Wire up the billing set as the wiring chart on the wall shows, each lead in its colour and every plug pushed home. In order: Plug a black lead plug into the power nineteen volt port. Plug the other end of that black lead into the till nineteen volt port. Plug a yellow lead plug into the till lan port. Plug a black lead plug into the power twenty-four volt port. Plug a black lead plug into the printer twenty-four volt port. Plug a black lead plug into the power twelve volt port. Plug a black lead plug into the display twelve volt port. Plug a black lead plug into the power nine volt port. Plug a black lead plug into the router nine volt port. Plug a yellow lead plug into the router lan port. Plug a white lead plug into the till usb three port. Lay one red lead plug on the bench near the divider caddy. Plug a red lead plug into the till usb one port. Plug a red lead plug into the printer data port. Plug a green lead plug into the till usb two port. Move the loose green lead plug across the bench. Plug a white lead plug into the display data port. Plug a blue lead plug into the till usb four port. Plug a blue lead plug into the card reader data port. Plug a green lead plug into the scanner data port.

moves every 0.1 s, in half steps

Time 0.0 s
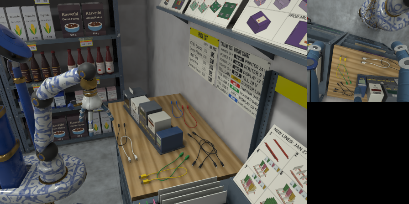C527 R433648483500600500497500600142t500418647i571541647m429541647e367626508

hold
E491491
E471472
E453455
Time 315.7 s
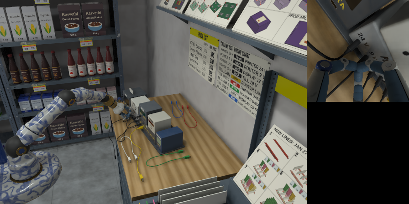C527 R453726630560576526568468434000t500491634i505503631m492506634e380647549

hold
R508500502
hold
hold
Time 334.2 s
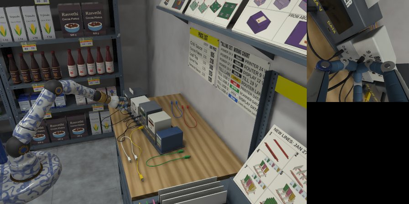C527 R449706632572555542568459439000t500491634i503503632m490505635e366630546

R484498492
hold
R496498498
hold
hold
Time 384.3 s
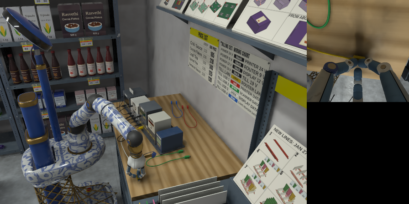C527 R477728484500599511480511403009t500490644i509506641m485508641e423647534

R496518505495500506500t500491488i519510481m495503490
R495516506494500504500t500490492i509505494m497502495
R495510506491500500500i501501503
R496504505492500498500t500497499
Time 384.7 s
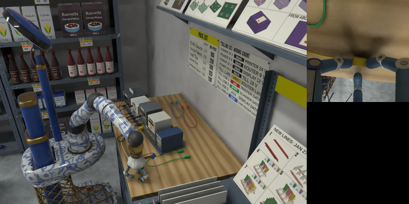C527 R476731485498600506480505402029t500479634i521512631m481511633e423646537

R496502503493500497500t500497499i500500502
R496502500491500496500t500491502i497498501m501499500
R497500501490502497500t500500499i499499501m500500499
R501500503494510499500t500503499m500500499
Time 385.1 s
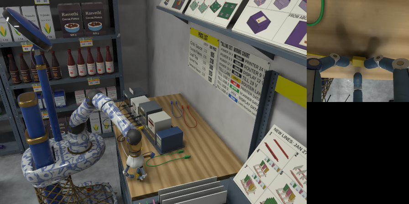C527 R476731485500600499479500402029t500475634i519511632m481511632e421643540

R503500504496516498500m500501500
R503500504496520498500
R501502503496520498500m500500501
R501502503493520497500
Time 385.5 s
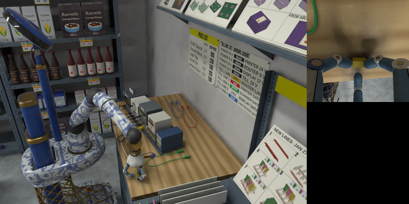C527 R476731485502600496465497407027t500478633i519510632m481511633e421642542

R503502504491518496500i500500501e494488513
R503502504490518497500
R504504502489518495500
R504504502487518494500
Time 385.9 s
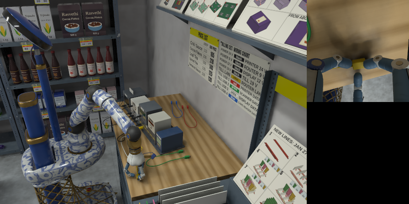C527 R477731486504599488452491413026t500478633i517510632m481511633e420639545

R502504501486518493500i502500502
R504504502484518492500
R504504502484516492500
R504506502482516491500
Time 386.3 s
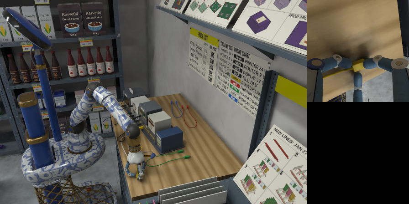C527 R478732485508597475440485422026t500478633i517510632m481511633e419637551

R504506502481516489500i503501503
R504508502481516489500
R503508499484514492500
R503506499491508496500i503502503
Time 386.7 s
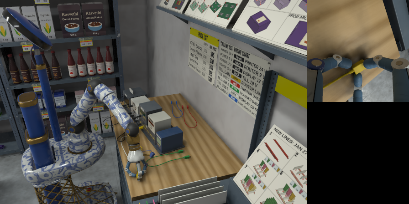C527 R478732485512592462430480431027t500478633i518511632m481511633e419635558

hold
hold
Ri503501502
hold
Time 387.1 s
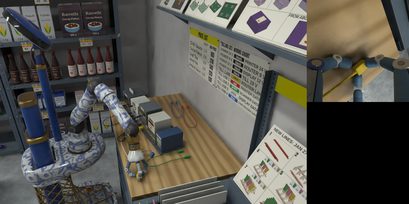C527 R479732485512591461430480431029t500478633i521512633m481511633e420635558

R498502504497502501500t500505500i500499500m505497500
R492500512494508499500
R491498514489510499500t500505500i498499499m505497500
R494498508486506498500t500504499i499500499m505497499
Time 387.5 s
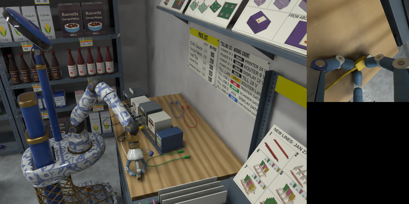C527 R477732487511589457427478436022t500483633i521511633m486508633e420634562

R497500505484502497500t500503500m505497500
R500500504488500497500t500503500m505497500
R501500503487500498500t500503500m505497500
R499502502482500496500t500504500m505497499
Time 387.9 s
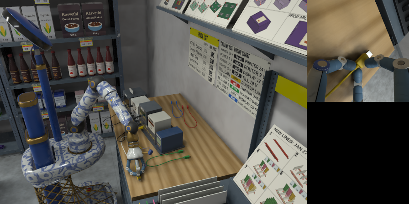C527 R477732488513583446426472439014t500487633i520511633m492505633e421634568

R500502504476500495500t500504500m503498499
R498502504471500495500t500501499i497498499m503498498
R499500502476500495500t500503497i493496497m506496495
Rt500505496i491495496m509494493
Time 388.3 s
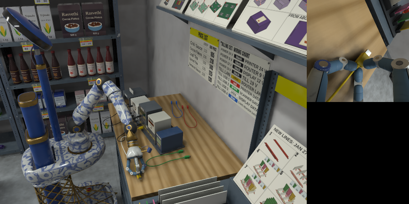C527 R477732488517573433424466444009t500489632i516509631m494505633e426638582

R500502500496500500500m508494494
Rt500504498i497499499m506495496
Rt500505497i498499499m507494494
Ri498499499m508494494
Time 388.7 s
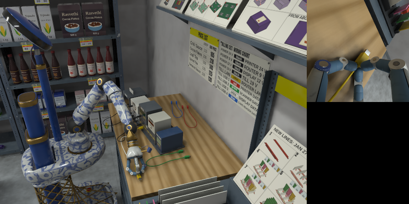C527 R477732488517572433424466444006t500490632i513507629m494505633e426639583

Rt500506497
Rt500506496i497498499m509493493
Rt500509494i493496496m513491489
Rt500509494m513490489
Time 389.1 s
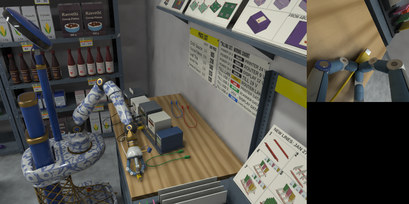C527 R477732488517572433424465444002t500491632i509505628m495506633e426639583

Rt500510494
Ri495498498m513489489
hold
hold
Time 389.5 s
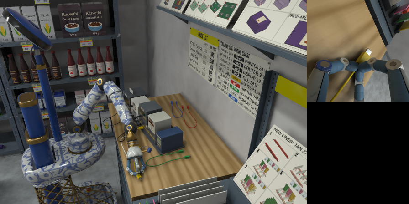C527 R477732488517572433424465444001t500491633i509504628m495506634e427639583

Rt500510493i495498497m514489488
hold
R501500498
R501494498
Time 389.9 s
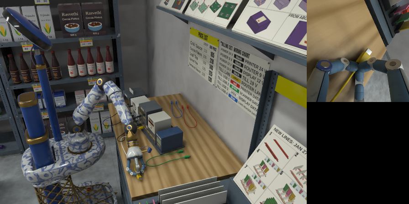C527 R477732488516572433424465445001t500492633i509504628m495507634e427639583

R500484500
R500476500e480486495
R500470500e478484491
R500466500e477484493
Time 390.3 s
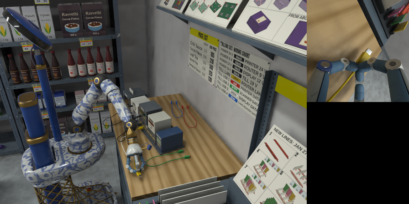C527 R477726488517572433424465444001t500492633i509504628m495507634e423637582

R500466500e478484496
R500478500e486492498
Re494498499
hold
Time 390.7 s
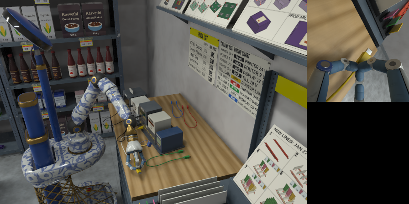C527 R477722488517572433424465444001t500492633i509503628m496507634e419635581

hold
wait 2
R505494507502496501500
R512488517504492502500
R518480527506490501500
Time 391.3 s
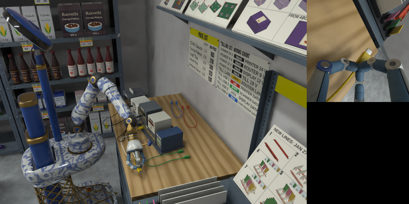C527 R478722489517573433426465443001t500492633i509503628m496507634e418634581

R522478533510486503500
R518476537515484505500
R512474544519484507500
R505474549524484509500
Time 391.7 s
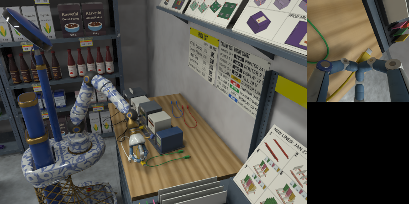C527 R482716498522580444434469431001t500492633i509503628m496507634e409629576

R500474551528484511500
R495476551529484514500
R495476556531484515500
R495476556531484515500
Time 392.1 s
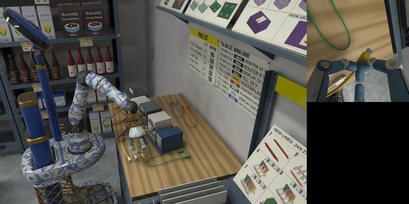C527 R482711511519591464446479418001t500492633i509503628m496507634e403626571

R494476555530484517500
R494474559529484518500
R494474564527482517500
R492470576523480518500
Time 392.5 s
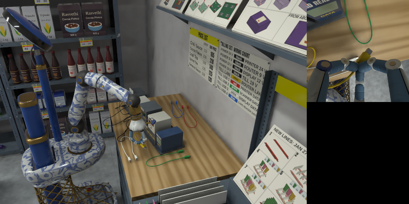C527 R480706524511598485459491409001t500492633i509503628m496507634e403626570

R492466585519478516500
R497464594516476512500
R501466594513476511500
R502468597510478511500
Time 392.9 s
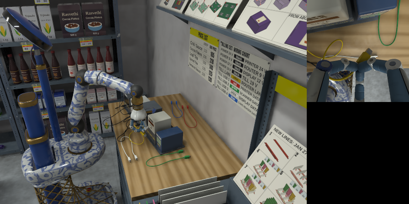C527 R479698544503600497476498403001t500492633i509503628m496507634e401626572

R499470595508480511500
R484472592508480511500
R474470592508480511500
R484470592508480511500
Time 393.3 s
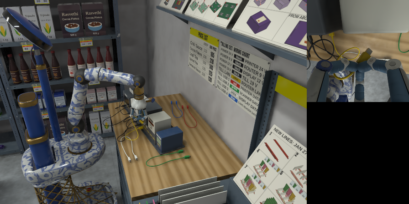C527 R477692562497600502490501401001t500492633i509503628m496507634e398625574

R499468595506478510500
R511468596502478501500
R515470594495478491500
R516470592493478483500
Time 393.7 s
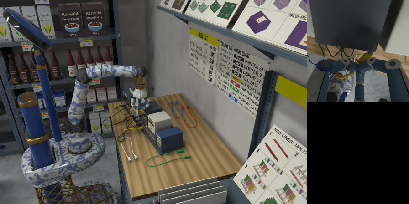C527 R477685583494600502506503400001t500492632i509503628m496507634e400626578

R517470590492478476500t500507495i498500499m510489490
R517470588492480472500t500508495i496500499m512488489
R514472582492482474500t500505497i500501501m509491493
R509484551497488483500t500505497i501502502m508492495
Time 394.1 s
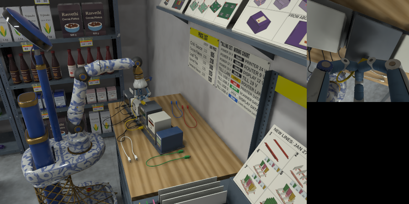C527 R482678605514599495523492403001t500492634i509503629m496506634e396625582

R504494515t500505496i500502501m508492495
Rt500506495i498501499m509492493
Rt500507495i498500499
hold
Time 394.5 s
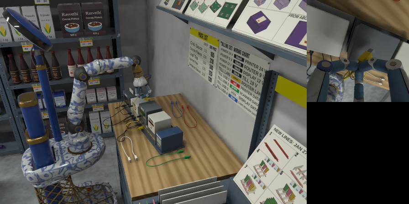C527 R482677607517598495525491404001t500492634i510505630m496505635e396625582

hold
hold
R499500497
hold
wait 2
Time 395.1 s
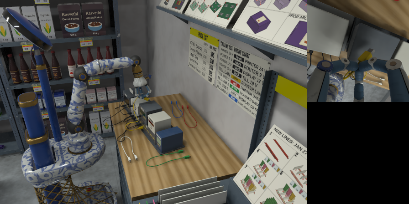C527 R482677606517598496525491403001t500492634i510505630m496505635e396625582

R500500500 B499499500
B494496500
B488491500
B481486500
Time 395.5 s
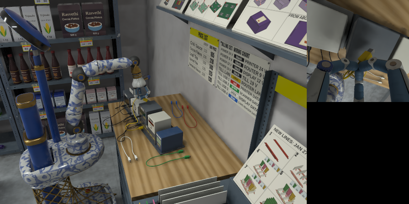C527 R480677602517598495525491403001t500492634i510505630m496505635e394625579

B475482500
B470478500
B466474500
B462471500
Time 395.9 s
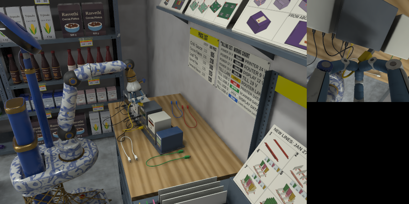C527 R473677589517598495525491403001t500492634i510505630m496505635e386625565

B459469500
B456467500
B455467500
B455467500
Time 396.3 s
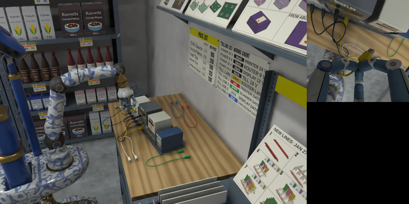C527 R461677566517598496525491403001t500492634i510505630m496505635e375625544

B456467500
B459469500
B461471500
B464474500
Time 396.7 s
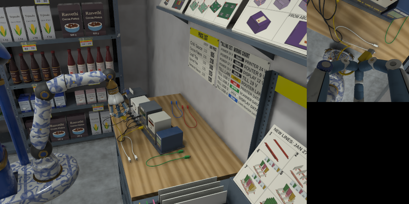C527 R451677548517598496525491403001t500492634i510505630m496505635e365625523

B470477500
B475481500
B480485500
B486490500
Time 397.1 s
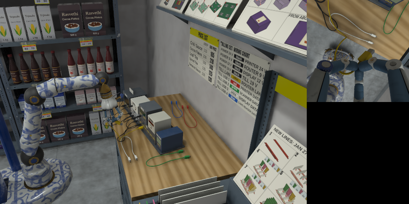C527 R444677534517598496525492403001t500492634i510505630m496505635e358625511

B493495500
hold
hold
hold
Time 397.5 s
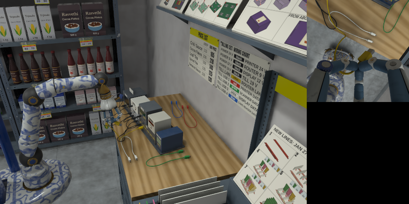C527 R444677534517598496525491403001t500492634i510505630m496505635e357625509

R499502506501498498500
R502512543497490492500
R501522580496480485500
R502528597496474480500
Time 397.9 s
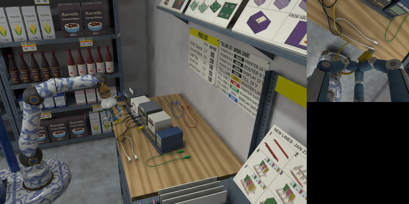C527 R444681545525597496534487407001t500492634i510505630m496505635e356625511

R502528597497474479500t500508494i497499498m510491491
R501530598500474478500t500509493i495498497m511491490
R502530601501474479500t500510493i494498496m512490489
R503528599501474479500t500511492i493497496m514489488
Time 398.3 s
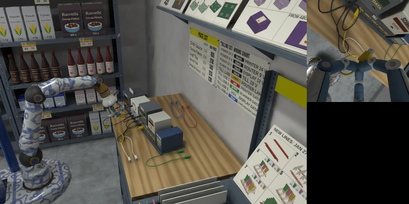C527 R445687567540592501549480415000t500492634i509504630m496505635e356626515

R504530597501474479500t500512491i492497494m515488486
R502530597504474478500m516488486
R502528597506474478500i492497494
R502528597506474478500
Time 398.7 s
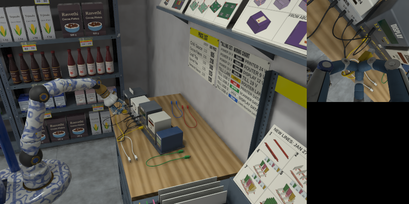C527 R446693589552584512561473425000t500493634i509503630m496506635e358628522

R504530597508474479500
R505532596508474479500
R508532590507476481500
R511534574507480486500
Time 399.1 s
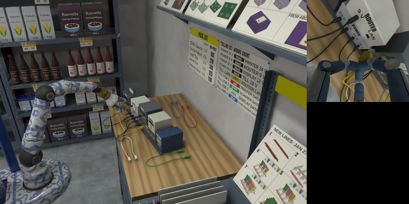C527 R448700610560576525569467436000t500493634i509503630m496506635e361632531

R516536554507486490500
R520534532
R520530514
R513518504501498498500t500511492i493498496m514488488
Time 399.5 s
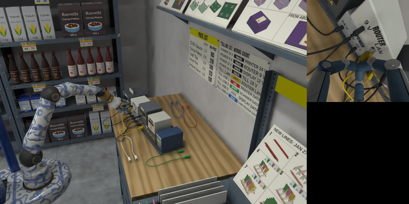C527 R452707616561574530571466438000t500493634i509503630m496506635e364636537

Rt500508494i497500499m510490492
Rt500507495i498501499m509491493
hold
hold
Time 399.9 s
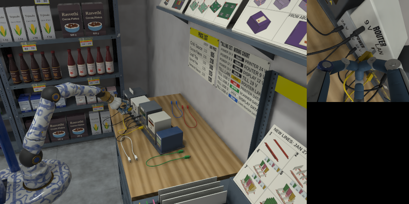C527 R452707616561573530571466438001t500492635i510504630m496506635e365636537

hold
R498500495
R495500487
R494498484
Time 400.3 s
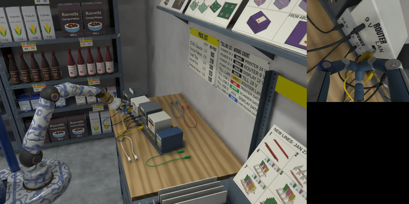C527 R451707614561573530571466438001t500492635i510504630m496506635e364635536

R495498487
R496500494
hold
hold
hold
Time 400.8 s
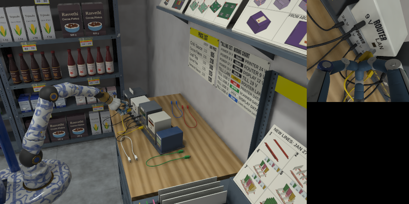C527 R451707613561573530571466438001t500492635i510504630m496506635e363634535

R508502506491506505500
R514504511484510510500i498501499
R517508515481510511500t500507495m508492493
R515506514484510510500
